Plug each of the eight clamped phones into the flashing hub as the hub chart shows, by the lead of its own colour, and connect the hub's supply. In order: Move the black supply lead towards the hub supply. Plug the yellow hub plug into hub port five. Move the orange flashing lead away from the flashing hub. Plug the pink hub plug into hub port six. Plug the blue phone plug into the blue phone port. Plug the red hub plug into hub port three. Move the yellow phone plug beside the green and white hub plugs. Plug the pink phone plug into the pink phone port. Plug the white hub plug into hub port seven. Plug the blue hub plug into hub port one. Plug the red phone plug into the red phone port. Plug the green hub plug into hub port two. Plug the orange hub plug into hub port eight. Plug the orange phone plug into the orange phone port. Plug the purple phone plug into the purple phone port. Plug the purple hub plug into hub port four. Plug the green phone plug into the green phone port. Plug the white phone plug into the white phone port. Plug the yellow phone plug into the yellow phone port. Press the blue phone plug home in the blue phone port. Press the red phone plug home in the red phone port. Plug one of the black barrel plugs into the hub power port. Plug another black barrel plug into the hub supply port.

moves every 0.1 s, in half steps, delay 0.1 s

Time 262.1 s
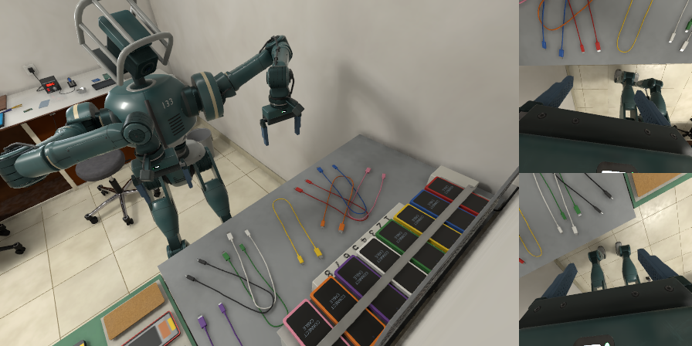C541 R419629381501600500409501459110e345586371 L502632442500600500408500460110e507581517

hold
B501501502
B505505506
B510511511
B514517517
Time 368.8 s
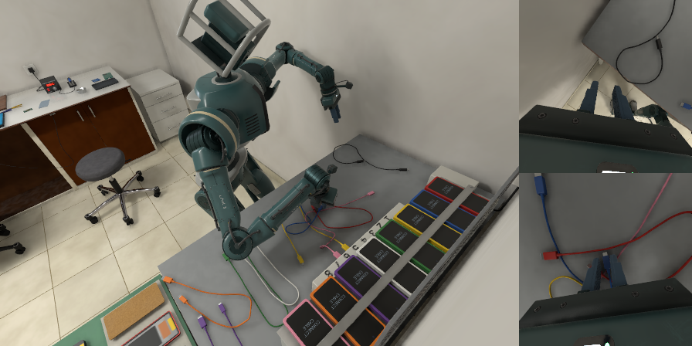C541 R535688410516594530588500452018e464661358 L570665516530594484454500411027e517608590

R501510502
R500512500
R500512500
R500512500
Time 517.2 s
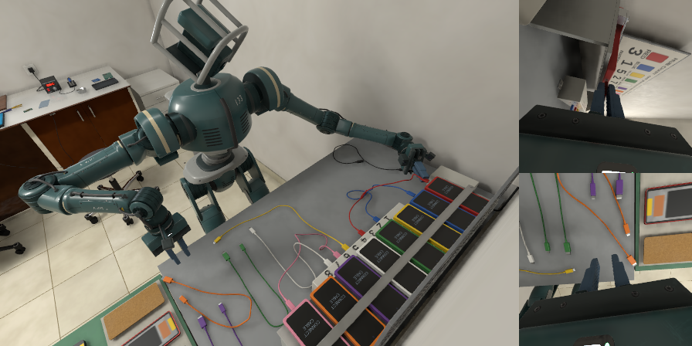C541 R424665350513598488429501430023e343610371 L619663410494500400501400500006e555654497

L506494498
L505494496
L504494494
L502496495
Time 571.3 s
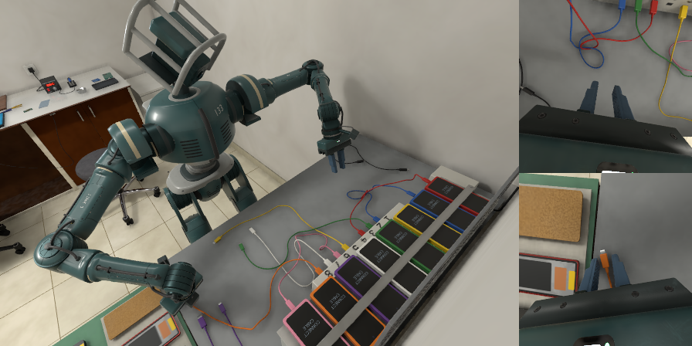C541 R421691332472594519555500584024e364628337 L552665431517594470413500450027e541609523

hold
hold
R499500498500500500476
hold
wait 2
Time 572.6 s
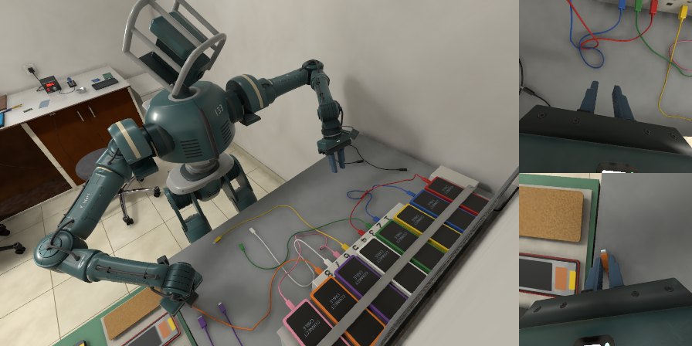C541 R421690332472594519555500583011e364627337 L552665431517594470413500450027e541609523

R545450503500546500500
R558458504500558500500
R563470506500564500500
R565480505500568500500
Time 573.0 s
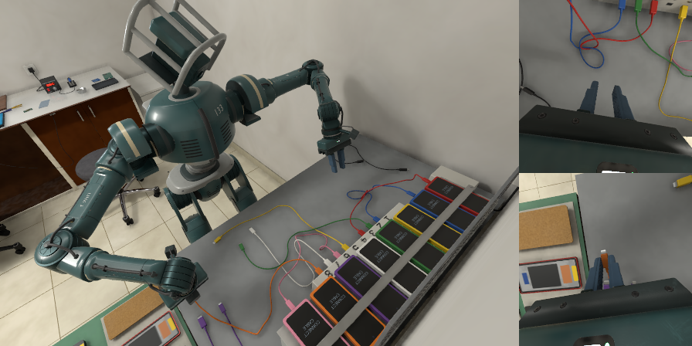C541 R429679332479594526577500563011e368626336 L552665431517594470413500450027e541609523

R565486505500570500500
R561488505500570500500e518500497
R559488506500572500500e512498497
R556488505500572500500e508500499
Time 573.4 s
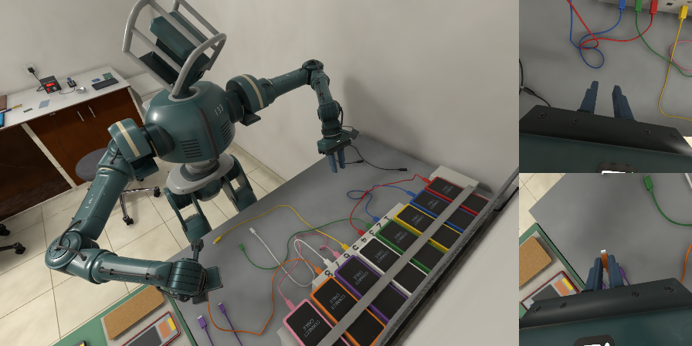C541 R443676333494594533599500517011e373626335 L552665431517594470413500450027e541608523

R554488505500572500500e506502500
R554488505500572500500e504502500
R554488504500572500500e504504500
R552488504502572499500e508500499
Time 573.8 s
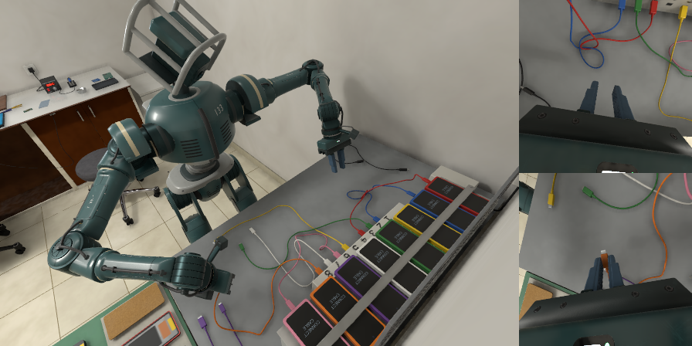C541 R456673335514594530591500458011e376627334 L552665431517594470413500450027e541608523

R552490506502574499500
R554490505500574500500
R554488504500572500500
R552488504500572500500
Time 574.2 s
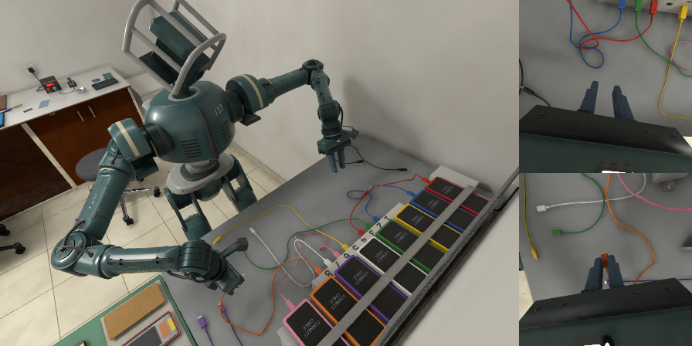C541 R466671335527594521561500421011e377627334 L552665431517594470413500450027e541608523

R552488504500574500500
R554488505500574500500
R556488505500572500500
R558488504500572500500e563490500
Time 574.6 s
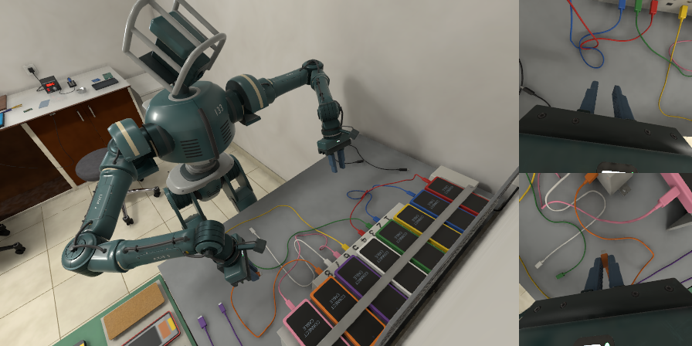C541 R478668336534594504512500401011e385627334 L552665431517594470413500450027e541608523

R560488503500572500500
R562486504500570500500
R565486505500568500500
R572486502500566500500
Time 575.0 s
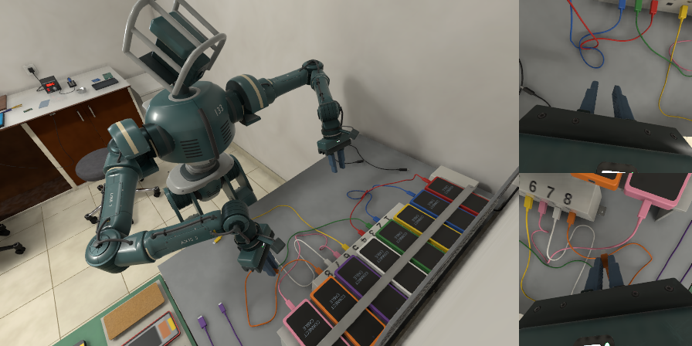C541 R491665337532594486460500408011e400625335 L552665431517594470413500450027e541609523

R575488499500562500500
R571496483500546500500
R561504470499530498500
R543506467499514498500
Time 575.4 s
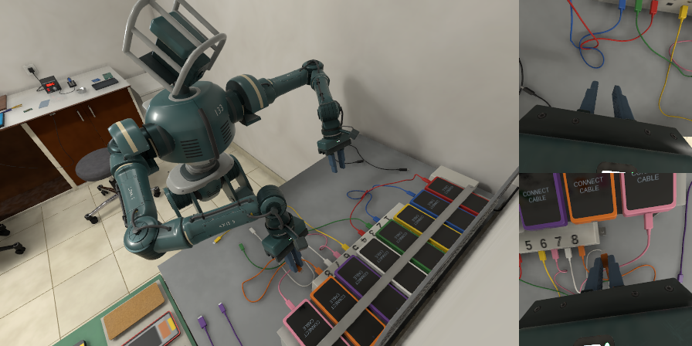C541 R507663337522594475425500434011e420623341 L552665431517594470413500450027e541609523

R524504475
R510500483
R505500491
hold
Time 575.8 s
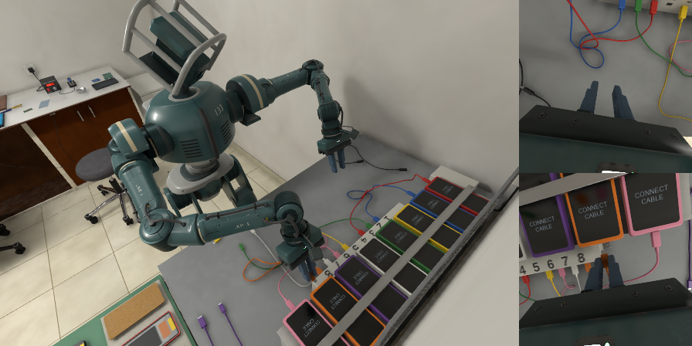C541 R513664331521594473421500439011e427622345 L552665431517594470413500450027e541609523

hold
hold
R501500497
R507502495500502500500
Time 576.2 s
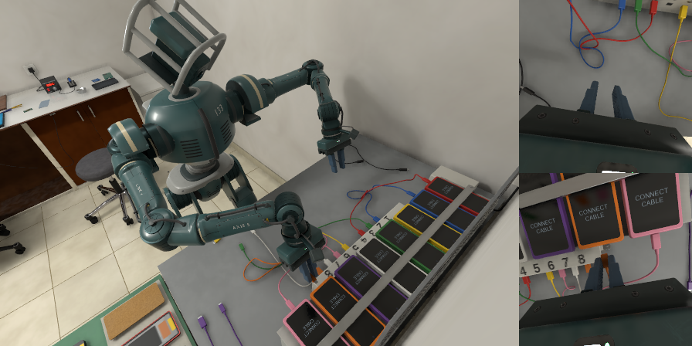C541 R513664331521594473421500438011e427622345 L552665431517594470413500450027e541609523

R508502494
R508500492
R507500491497500499500
R507500491
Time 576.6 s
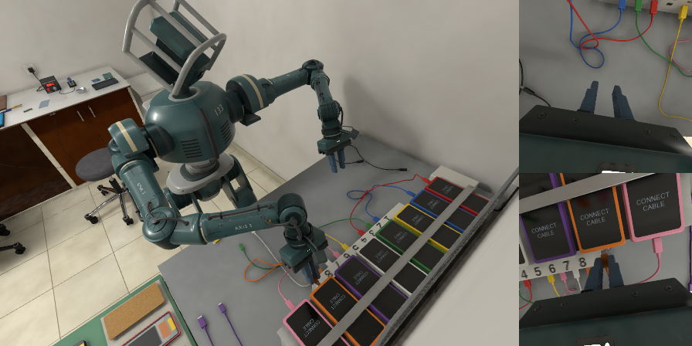C541 R515664330521594473421500439011e428622346 L551665431517594470413500450027e541609523

R507502491
R508502488500500500500
R511502485
R512502482
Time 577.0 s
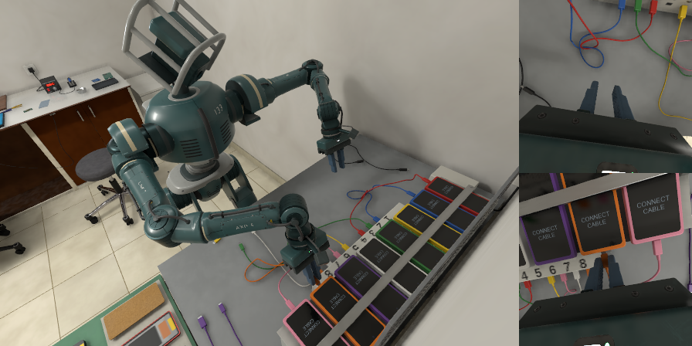C541 R515664329520594473421500439011e429622346 L551664431517594470413500450027e541609523

R514502481
R514502481
R512502482
R503504497500500500500
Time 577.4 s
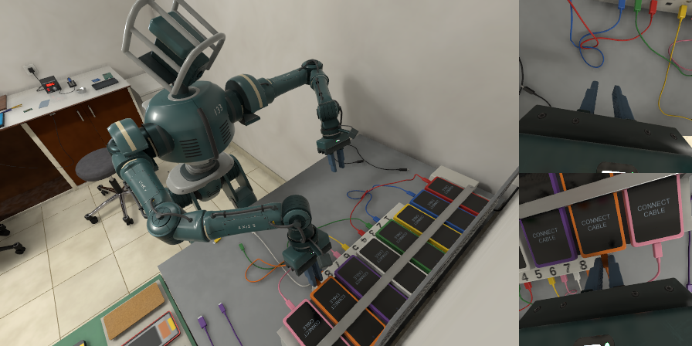C541 R516664328519595474421499439011e431621348 L551664431517594470413500450027e541609523

hold
hold
hold
hold
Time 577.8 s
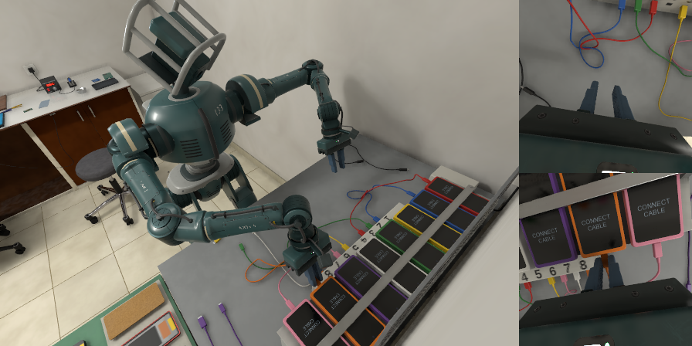C541 R516664328519595474421499439011e431621347 L551665431517594470413500450027e541609523

hold
R502502499500500500500
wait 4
R500500500
hold
hold
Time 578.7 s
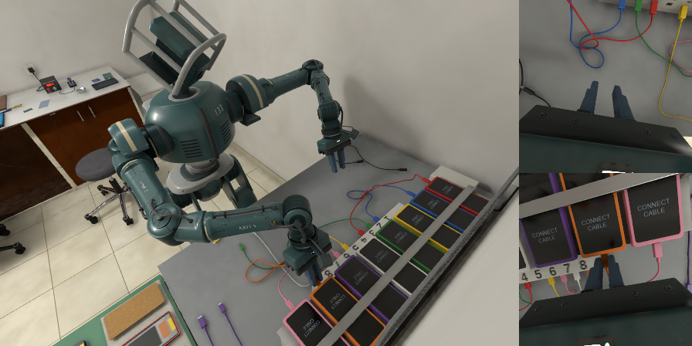C541 R516664328519595474421499439011e431621347 L552665431517594470413500450027e541609523

hold
R500500500500500500513
hold
hold
hold
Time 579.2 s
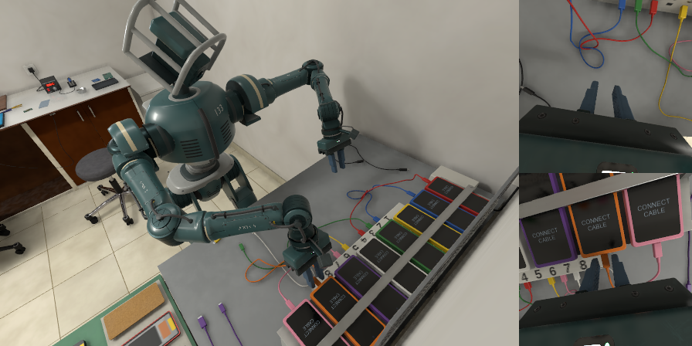C541 R516664328519595474421499439024e431621347 L552665431517594470413500450027e541609523

R500494500
R496478506502500499500
R487462510501494497500
R463456509501478497500
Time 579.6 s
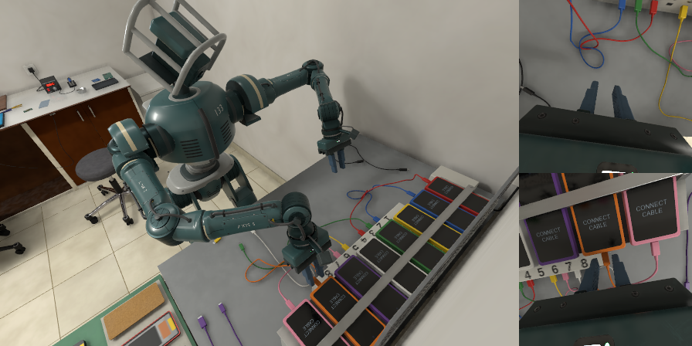C541 R515661329519595475421500439024e431620347 L552665431517594470413500450027e541609523

R444466506500460500500
R435488501500440500500
R438508496500426500500
R440516492500420500500
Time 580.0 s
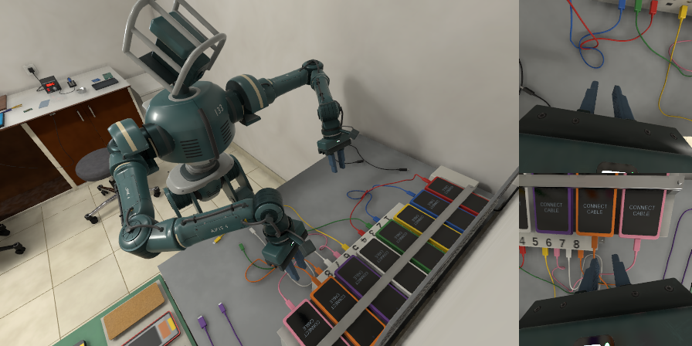C541 R504656330528594482446500416024e417621339 L552665431517594470413500450027e541609523

R446516495500418500500
R450514495500418500500e440506486
R452514494500418500500
R454514493502416499500
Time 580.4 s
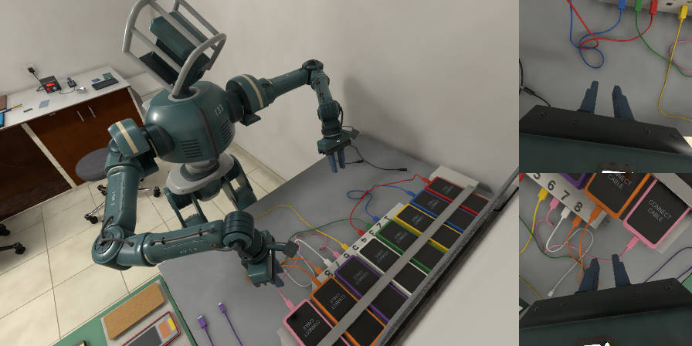C541 R492659328533594501504499400024e402624335 L552665431517594470413500450027e541609523

R455516495502416499500
R455518495500416500500
R455518495500416500500
R456518494500416500500
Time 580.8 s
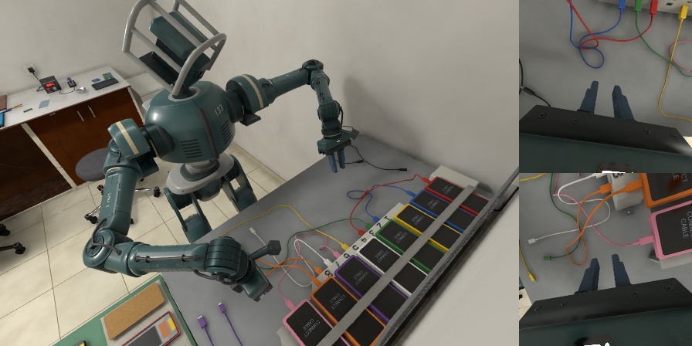C541 R482662327526594521562500421024e396625334 L552665431517594470413500450027e541609523

R458518494499416498500
R456520494499416498500e508492499
R455522495500418500500
R454524493500418500500
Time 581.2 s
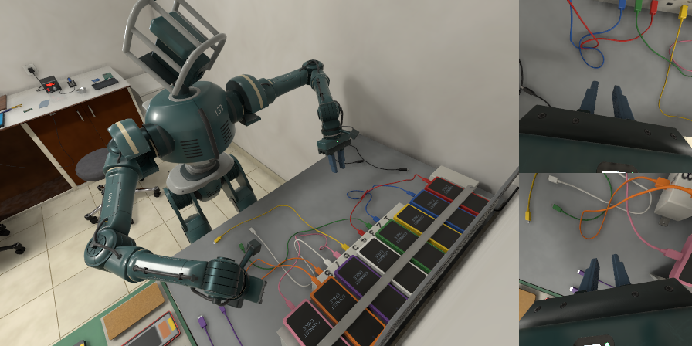C541 R473667326510594533596500472024e397625334 L552665431517594470413500450027e541609523

R452526494500418500500
R449530493500420500500
R448532494500424500500
R448536494500436500500e477494497
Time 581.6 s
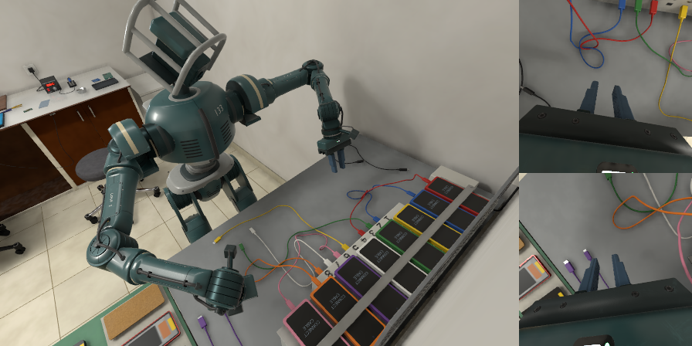C541 R461673324487594532593500537024e398626335 L552665431517594470413500450027e541609523

R452536494500452500500e474486494
R463530494500474500500
R478524499
R489516500
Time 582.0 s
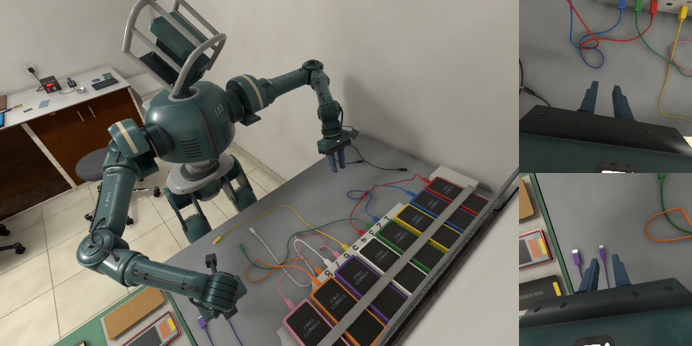C541 R453680324480594528582500558024e393625334 L552665431517594470413500450027e541609523

R496508500
hold
hold
R494518500500504500500
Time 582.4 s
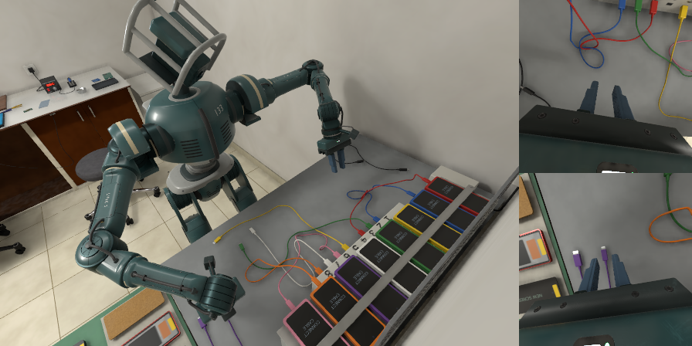C541 R452681324480594528582500557024e392626334 L552665431517594470413500450027e541609523

R491536504500506500500
R491544504500506500500
R496538502
R500528500
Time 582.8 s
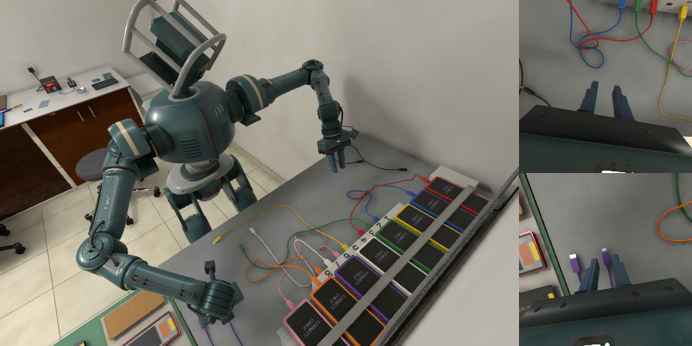C541 R450688324481594529584500554024e391628334 L552665431517594470413500450027e541609523

R501520502
hold
R500504500
hold
R500504500500502500476
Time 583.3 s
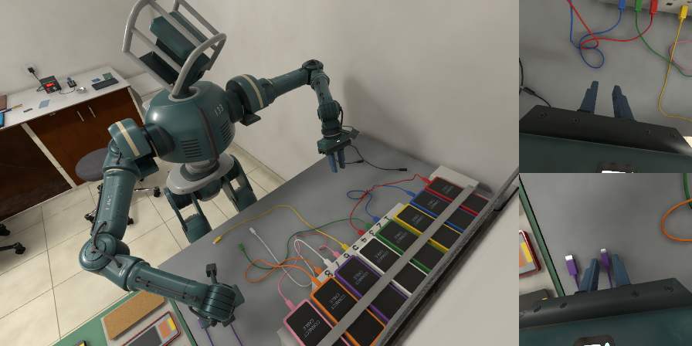C541 R450691324481594529584500554024e391630335 L552665431517594470413500450027e541609523

hold
hold
hold
hold
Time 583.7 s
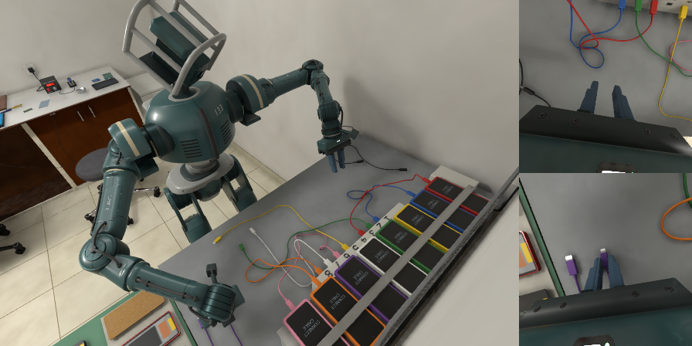C541 R450691324482594529584500554011e391630335 L552665431517594470413500450027e541609523

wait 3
R501480502500502500500
R507456501500508500500
R525438507499528498500
R542438517500548500500
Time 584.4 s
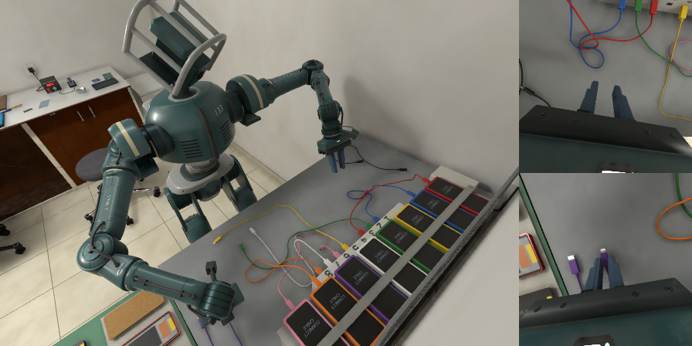C541 R451687324483594529586500551011e390629334 L552665431517594470413500450027e541609523

R555446522501562502500e512480497
R562458524502568499500
R560468525500570500500
R559472523500572500500
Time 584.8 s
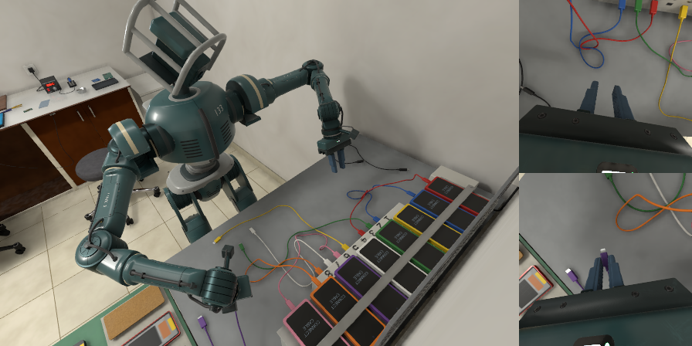C541 R464675329499594534600500505011e393625334 L552665431517594470413500450027e541609523

R559472523500574500500
R555474522502574499500
R555476522502574499500
R552478521500574500500
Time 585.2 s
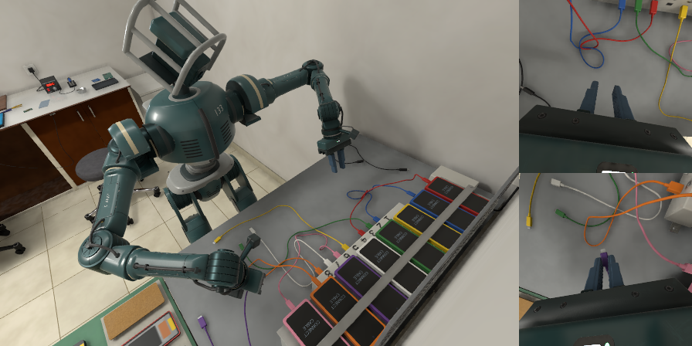C541 R476669334517594530588500452011e394626334 L552665431517594470413500450027e541609523

R554480521501574502500e511490500
R554480521500576500500
R555482522500576500500
R555484522500576500500
